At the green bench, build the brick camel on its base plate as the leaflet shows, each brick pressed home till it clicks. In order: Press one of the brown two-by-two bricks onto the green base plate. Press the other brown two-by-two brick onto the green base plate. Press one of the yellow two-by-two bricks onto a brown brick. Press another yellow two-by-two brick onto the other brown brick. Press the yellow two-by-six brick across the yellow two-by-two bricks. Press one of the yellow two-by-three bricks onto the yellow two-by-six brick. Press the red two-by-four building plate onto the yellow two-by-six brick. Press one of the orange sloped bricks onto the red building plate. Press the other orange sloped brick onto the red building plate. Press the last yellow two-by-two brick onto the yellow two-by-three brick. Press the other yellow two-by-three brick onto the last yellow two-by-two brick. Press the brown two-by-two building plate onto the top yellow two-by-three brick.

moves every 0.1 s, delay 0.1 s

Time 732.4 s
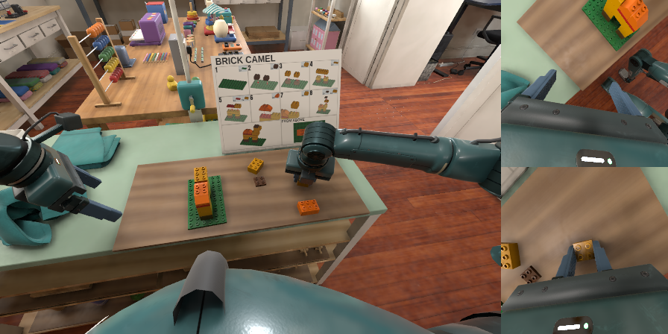C546 R538619351508594532596500474031e602557305 L427586313525594524570500429100e366547243

hold
R498491500
R495482499500499500500
R483475498500497500500
R469473497500494500500
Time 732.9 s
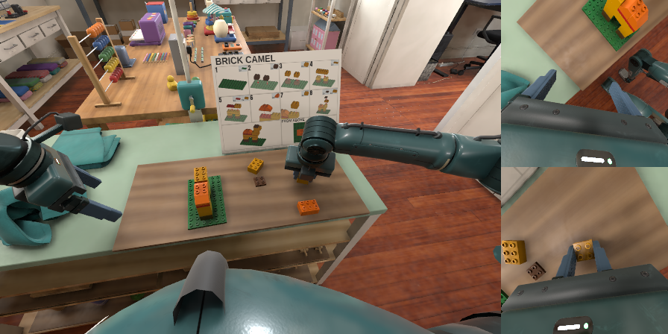C546 R536614351508594532597500475031e602556305 L427586313525594524570500429100e366547243

R457476495500492500500
R450481494500491500500e465494523
R447485494500490500500
R447486494500490500500
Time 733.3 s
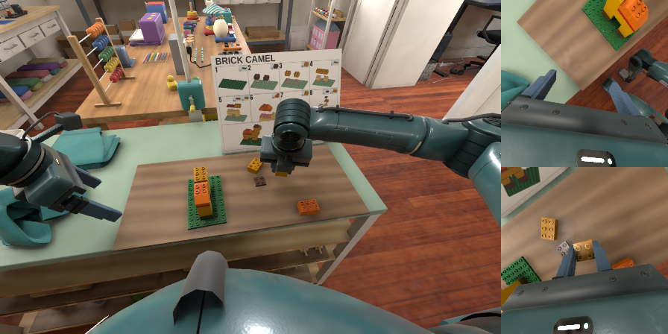C546 R517604349504594533599500487031e590554313 L427586313524594524570500429100e366547243

R446486494499490501500
R446485494500490501500
R446485494500490500500
R446486493500490500500e453491509
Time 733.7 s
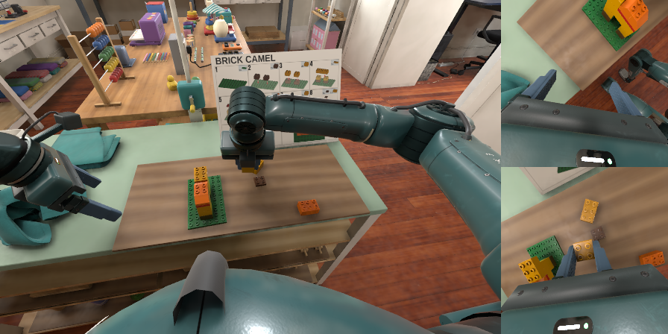C546 R494598346499594533600501501031e572553321 L427586313524594524570500429100e366547243

R447487494500490500500e454488506
R451489494500490500500
R459493495500492501500
R470499496500495501500
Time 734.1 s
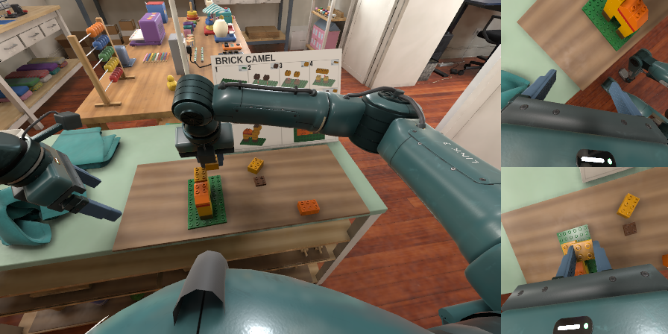C546 R472593344495595532599500516031e552549323 L427586313524594524570500429100e366547243

R485503499500497501500
R495506500
R500506500
R501504500
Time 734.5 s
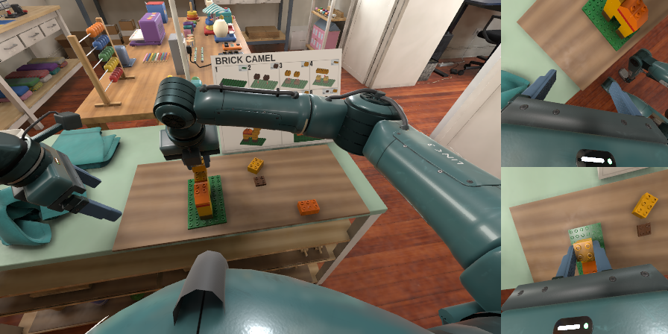C546 R466594343493595532598501520031e545549323 L427586313524594524570500429100e366547243

hold
R500501500
hold
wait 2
R499502500501500499500
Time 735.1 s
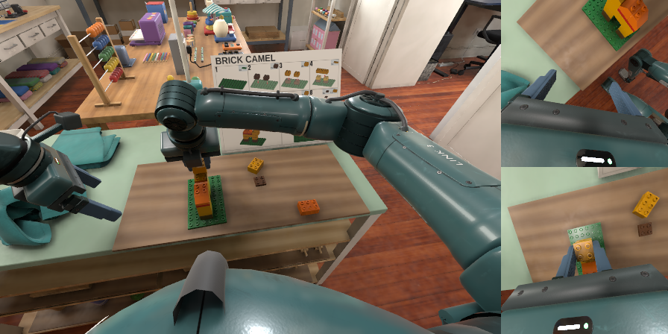C546 R467595343493595532598501519031e545550323 L427586313525594524570500429100e366547243

R499504501
R499505501
R500505500
R499503499
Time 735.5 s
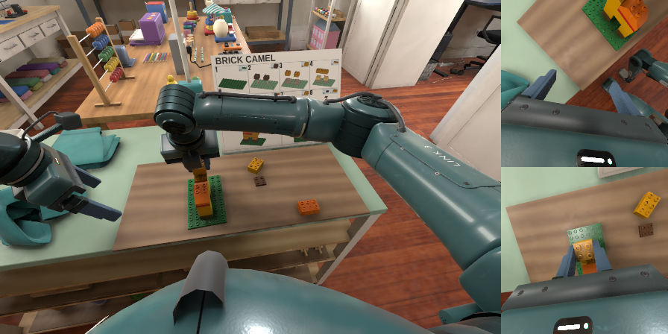C546 R466597343494594533598500519031e545550322 L427586313525594524570500429100e366547243

R499502499
R500502498
R502503498
R502503500
R501503501
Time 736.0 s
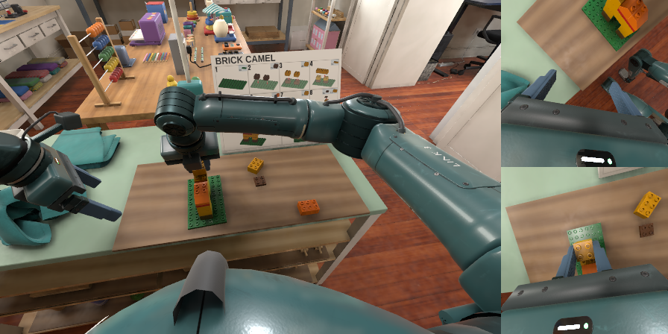C546 R466597343493594533598500519031e545551322 L427586313525594524570500429100e366547243

R501504501
R500506500
R500510500
R500514500
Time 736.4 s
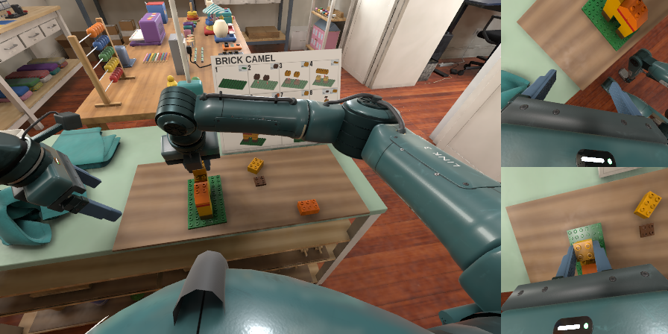C546 R466597343493594533598500520031e545551323 L427586313524594524570500429100e366547243

hold
hold
R500507500
R501503500
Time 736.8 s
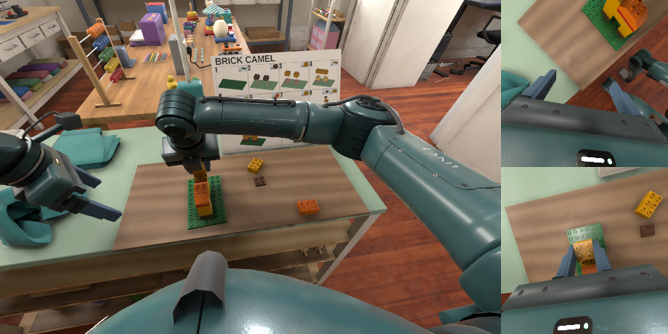C546 R466598344493594534598500519031e545551323 L427586313524594524570500429100e366547243

R501502500
hold
hold
hold
R500501499500500499516
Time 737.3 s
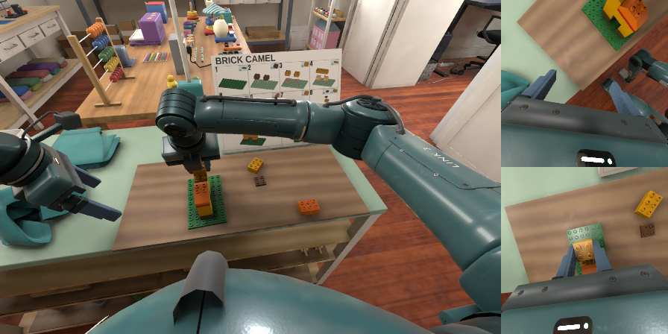C546 R466598343493594533598500519031e545551322 L427586313525594524570500429100e366547243

R500499500
R500492500
R502481501500501500500
R509471505500505500500e505482503
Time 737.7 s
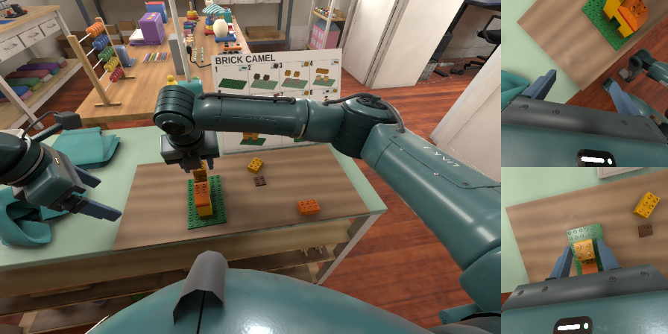C546 R466595343494594533598499519047e545551322 L427586313525594524570500429100e366547243

R519467511500511500500
R532473519500518500500
R542485524501523500500
R547494528501526500500
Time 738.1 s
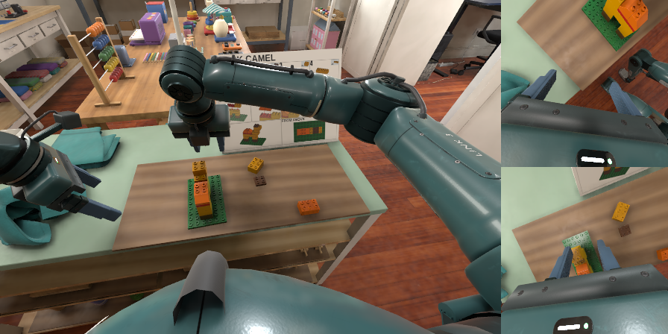C546 R477583349501594534600500500047e549544324 L427586313525594524570500429100e366547243

R548500528501527500500
R544509525501525500500
R538517522501521499500e519506498
R527525516501515499500e513508498
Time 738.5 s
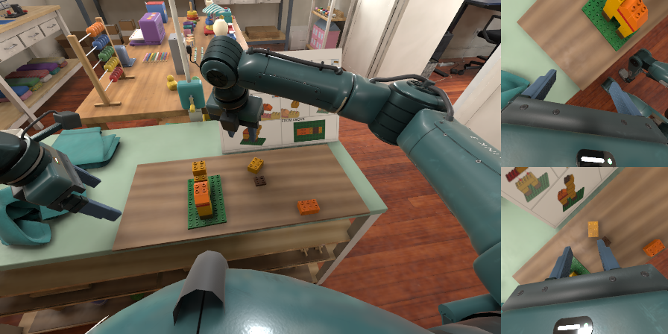C546 R496585360513594533593500463047e560545324 L427586313525594524570500429100e366547243

R516530509501509499500
R508533504501505499500
R503531502
R501530500500500500500
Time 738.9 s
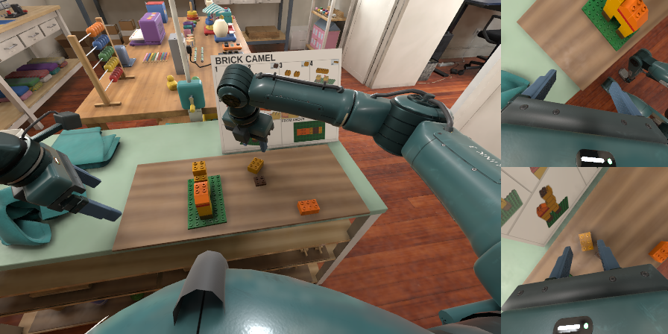C546 R502598364518593532587500451047e563550323 L427586312525594524570500429100e366547243

R500529500
R499525500
R500520500
R500512500
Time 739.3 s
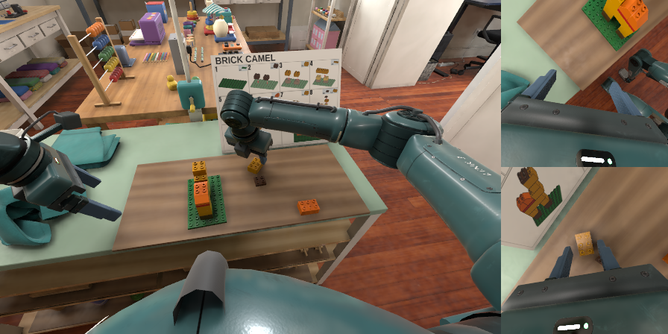C546 R502609364518593532587499452047e563556321 L427586313525594524570500429100e366547243

R500504500
hold
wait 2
R499506500500500501500
R499513500501500501500e501502499
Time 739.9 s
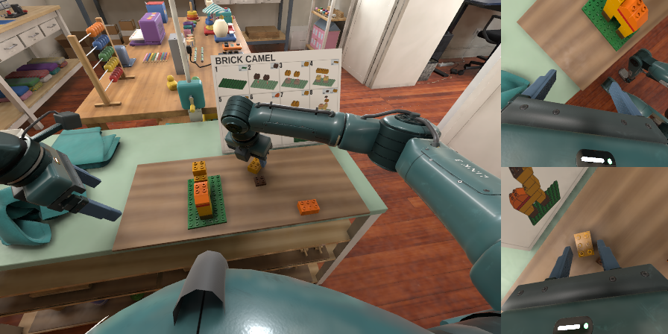C546 R502611364518593532588500452047e563557321 L427586313525594524570500429100e366547243

R500516500501500501500e500504499
R501513500
R500508500
hold
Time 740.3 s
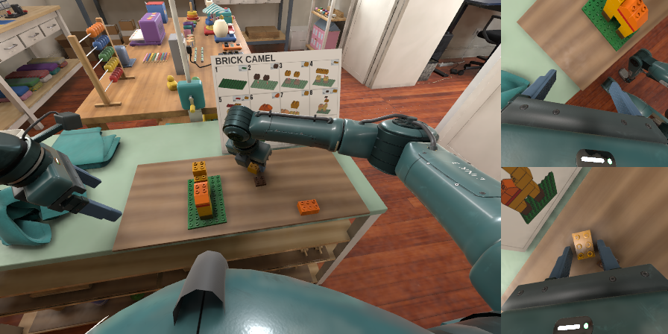C546 R502617364517593533588501452047e563559320 L427586313525594524570500429100e366547243

hold
R500500500500499500460
R500500500500500500460
R500500500500500500460
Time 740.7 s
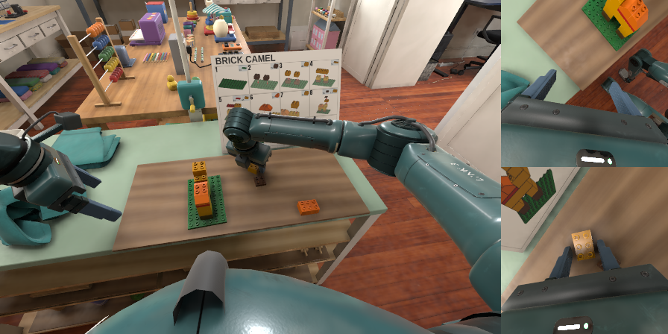C546 R502617364517593533588501452043e563560320 L427586313525594524570500429100e366547243

R500500500500500500466
hold
hold
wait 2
R500493500
